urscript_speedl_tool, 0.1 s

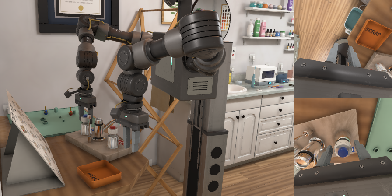R -276 448 1324, 0 100 0, -71 0 71, 62. L -39 385 885, 0 100 0, -71 0 71, 28. Base. Camera 550, 1 24 97, 100 -3 0

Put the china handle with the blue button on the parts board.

speedl(in_tool([0.000, 0.000, 0.000, 0.00, 0.00, 0.00]), a=5) # right
rq_move(177) # right
speedl(in_tool([0.000, 0.000, 0.000, 0.00, 0.00, 0.00]), a=5) # left
rq_move(190) # left
set_base([0.000, 0.000, 0.00])
